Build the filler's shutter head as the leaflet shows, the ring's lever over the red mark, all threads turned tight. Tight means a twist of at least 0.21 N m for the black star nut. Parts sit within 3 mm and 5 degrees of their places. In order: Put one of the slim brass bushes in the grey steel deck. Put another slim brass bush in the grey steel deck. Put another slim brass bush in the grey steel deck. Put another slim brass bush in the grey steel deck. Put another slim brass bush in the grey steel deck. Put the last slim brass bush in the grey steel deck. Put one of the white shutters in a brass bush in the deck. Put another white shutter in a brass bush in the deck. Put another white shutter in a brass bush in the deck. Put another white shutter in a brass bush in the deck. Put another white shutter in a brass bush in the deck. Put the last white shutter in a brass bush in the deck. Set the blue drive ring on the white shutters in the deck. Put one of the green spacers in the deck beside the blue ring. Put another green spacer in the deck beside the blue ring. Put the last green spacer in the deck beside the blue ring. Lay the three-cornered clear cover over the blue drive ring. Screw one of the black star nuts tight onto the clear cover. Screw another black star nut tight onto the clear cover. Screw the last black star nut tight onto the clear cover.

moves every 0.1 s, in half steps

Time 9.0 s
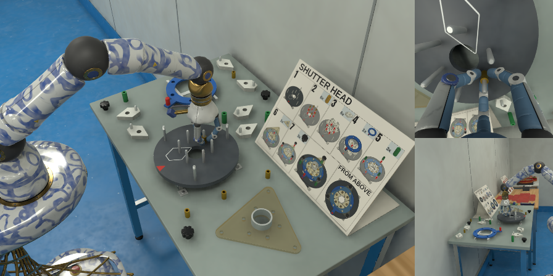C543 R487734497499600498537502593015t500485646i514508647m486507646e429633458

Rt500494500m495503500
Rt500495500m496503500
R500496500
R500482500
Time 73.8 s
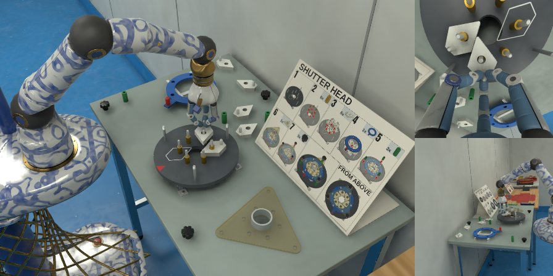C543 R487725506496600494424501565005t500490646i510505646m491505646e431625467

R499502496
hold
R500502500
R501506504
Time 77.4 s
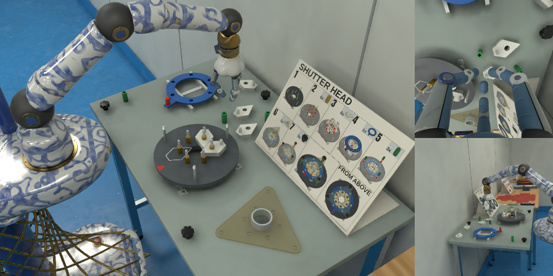C543 R509717531499600499597501477021t500481646i516509647m484509647e438633497

R523506526501600498500
R518508523501600498500
R515510519503590497500
R515516518503576497500
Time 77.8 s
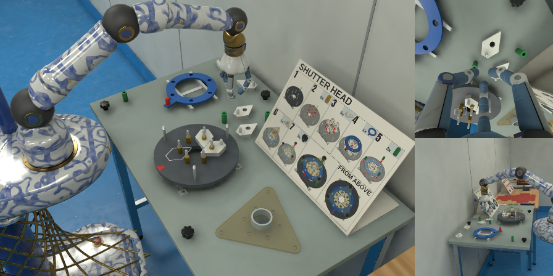C543 R512719536500600500566500425021t500481646i516509647m484509647e440638504

R515532518501546498500
R515550518
R511544512500502500500
R503528505
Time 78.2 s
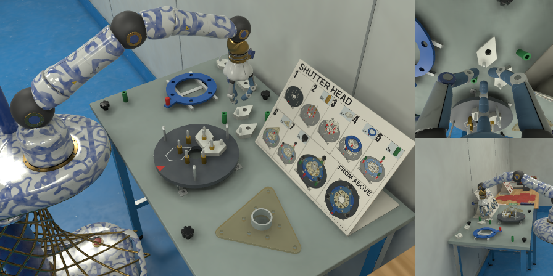C543 R515728539500600500549500413021t500481646i516509647m484509647e443644508

R500512500
R500506500
hold
hold
hold
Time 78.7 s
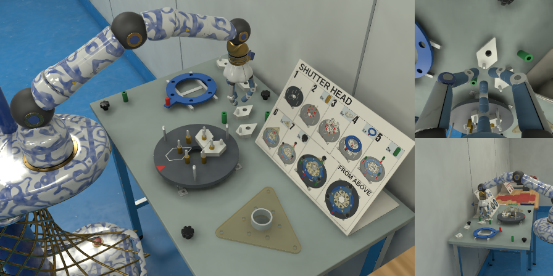C543 R515729539500600500549500413021t500481646i516509647m484509647e443645508

R499512497
R499526497e507508492
R501534498
R501536496
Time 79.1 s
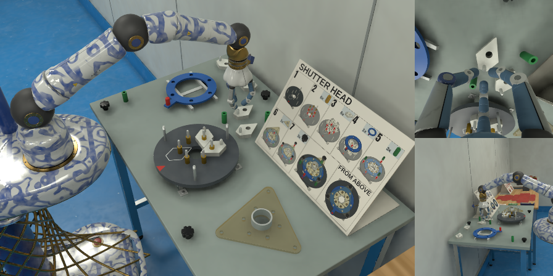C543 R515734539500600500549500413021t500481646i516509647m484509647e444647507

R501534498
R500530500t500502500i497499500m503499500
R500524500t500504500i495498500m505497500
R500516500t500504500i495498500
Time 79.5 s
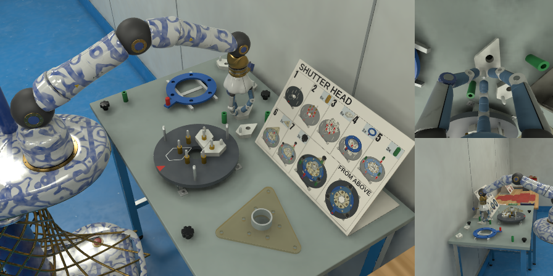C543 R515740539500600500549500413019t500482646i515508647m485509647e446649508

R500510500t500504500i495497500m505497500
Rt500504500i495497500m505497500
Rt500504500i495497500m505497500
Rt500505500i499500499m501500499
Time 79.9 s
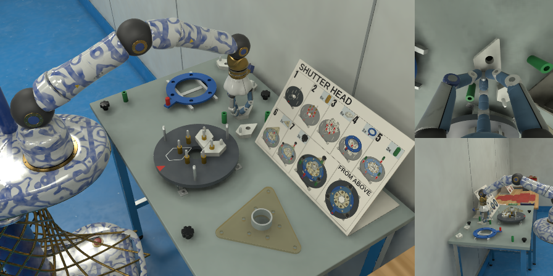C543 R515742539500600500549500413007t500487647i510506648m490505648e446650508

Rt500502499i495497497m505498497
Rt500506496i489494493m510494493
R501498498t500509494i485491490m515491490
R501484498m515492491
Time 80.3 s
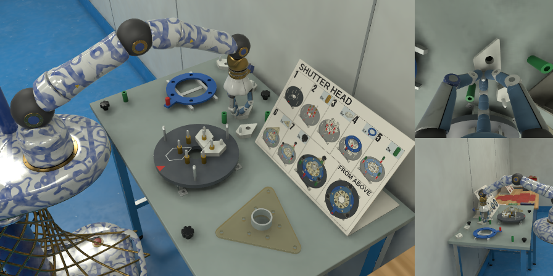C543 R515742539500600500549500413005t500489646i509505646m491505646e446650508

R499464497i486492492
R490434492m514493492
R479414481500502500500
R456420454500504500500
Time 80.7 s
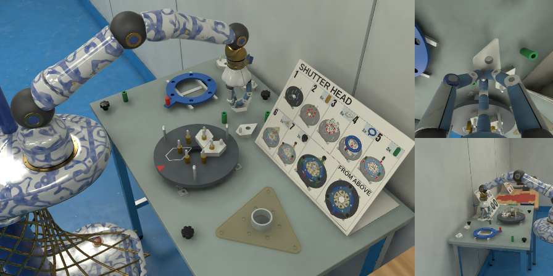C543 R513729536500600500549500413005t500488646i509505647m492505646e442642506

R436438433500506500500
R422452418499508502500
R418462415499508502500
R417468412499508502500
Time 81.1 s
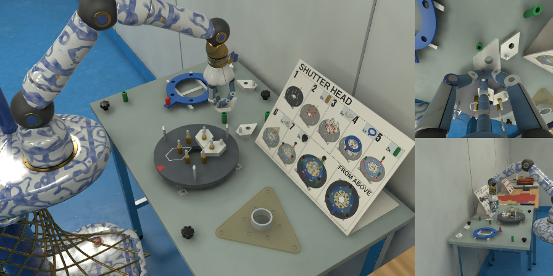C543 R498719521501600500544500410005t500488646i509505647m492505646e428622496

R415468412499508502500
R415466412499506502500
R416466414499506502500
R418468415499508502500
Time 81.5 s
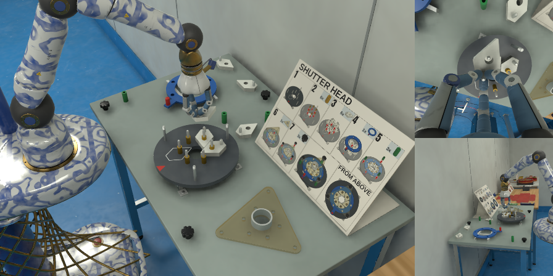C543 R480712502501600501540500408005t500488646i509505647m492505646e410610487

R420470415499508504500
R430478425499508504500
R442490439499506502500
R458516455t500510495m513493493
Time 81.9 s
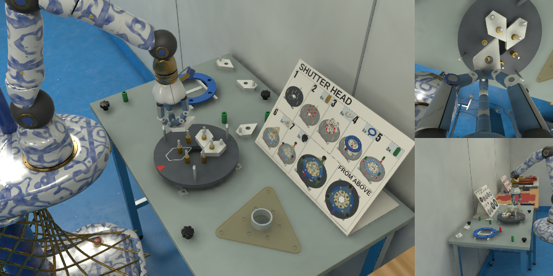C543 R466708488501600501535500406005t500488646i509505647m492505646e394604483

R474536470497502501500
R488536486
R497524495
R500512500
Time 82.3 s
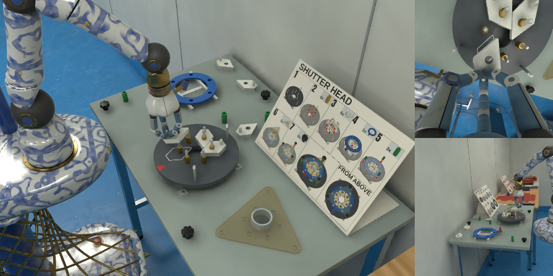C543 R461714483500600500534500406005t500489646i509505647m492505646e395604482

R500506500
hold
hold
hold
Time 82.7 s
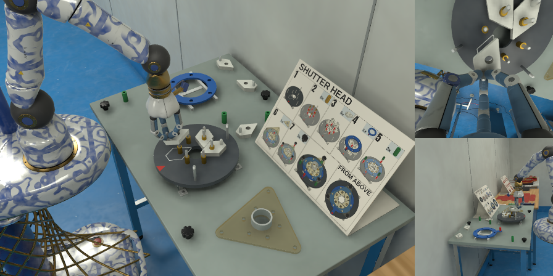C543 R461715483500600500534500406005t500489646i509505647m492505646e396604482

R502508501503502497500
R500518500504506493500
R499524497
R498524499501504496500
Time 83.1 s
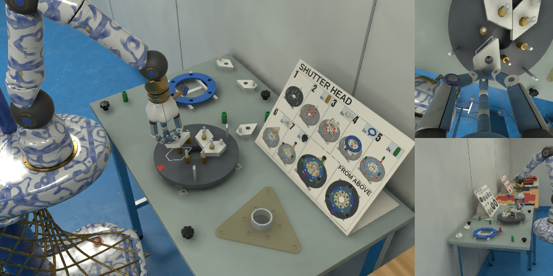C543 R461719483503600502531500405005t500489646i509505647m492505646e396605482

R498528499
R498530499
R498524499
R500518500
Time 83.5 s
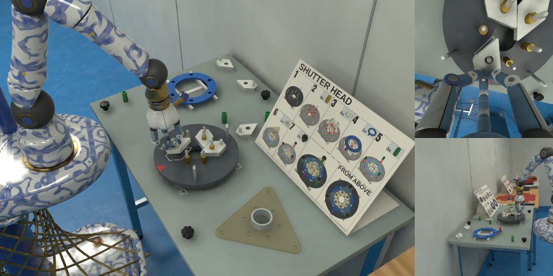C543 R461724483504600502530500405005t500489646i509505647m492505646e400606482

R500510500
R504504501
R503502503
hold
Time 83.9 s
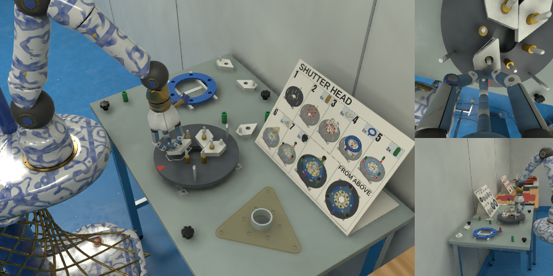C543 R462726483504600502530500405005t500489646i509505647m491505647e401606482

R500502500
R497506497
R497512497
R498516499
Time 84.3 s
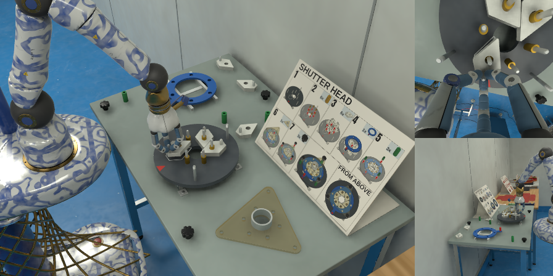C543 R461728483504600502530500405005t500489646i509505647m491505647e402606482

R502518501500498500500
R502518501500496500500t500508496i489494493m509494494
R503512499500496500500t500503499i496498498m503498498
R500506500t500499500i501500500m500501500
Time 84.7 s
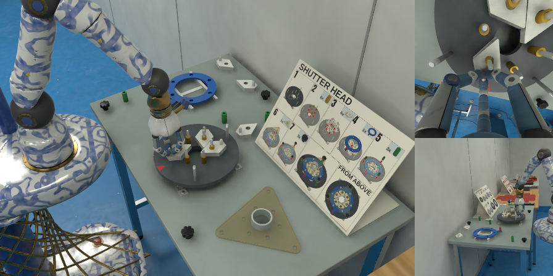C543 R462731483504600502532501405006t500488646i509505647m491505646e405607482

R500502500t500499500i501501500m499501500
Rt500498500i501501500m498501500
Rt500498500i502501500m498501500
Rt500494500i506504500m493504501
Rt500494500i508504500m492505501
Ri506503499m492505500
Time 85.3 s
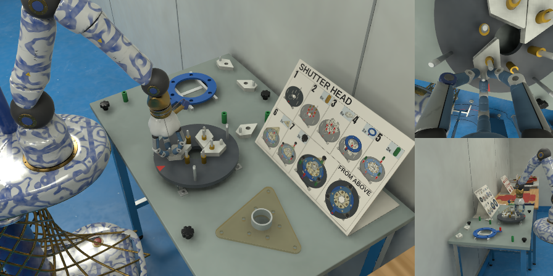C543 R462731483504600502532500405018t500482646i515508647m486507646e405608482

R500498500t500499500i502501500
R500484500m499501500
R502466501m501499500
R505440504
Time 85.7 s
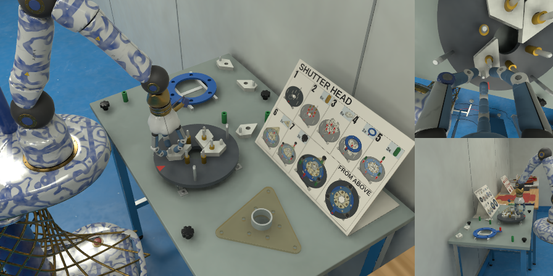C543 R462728483504600502532500405024t500481646i517510647m482510646e403607482

R516424509t500501500i499500500m502499500
R542436526499508502500t500502499i496498498m503499499
R570462544501518504500t500506498i492495496m507496497
R593488557501524504500t500501499i498499499m502499499
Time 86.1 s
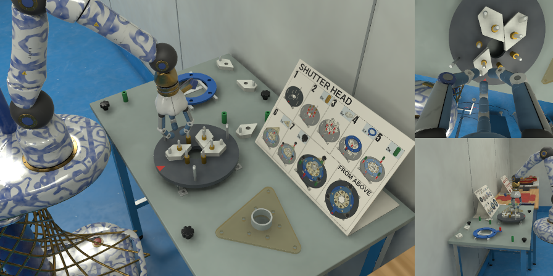C543 R468716487504600502529500404019t500482646i515508646m484509646e402606484

R600504560499524502500t500503499i495497498m505497498e587536518
R604510563500524500500t500497501i504503502m497502502
R606512564500524500500t500497502
R605512566500524500500
